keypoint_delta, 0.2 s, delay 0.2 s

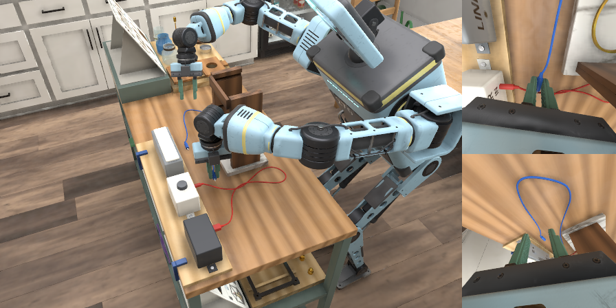R -175 791 1201, 1 91 -41, 100 -1 0, 38. L -72 858 857, 0 100 -2, 98 0 21, 11. Base. Camera 906, -1 67 74, 100 2 0

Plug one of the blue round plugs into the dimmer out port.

R500500500 L495486485486501506506501521 B500500500
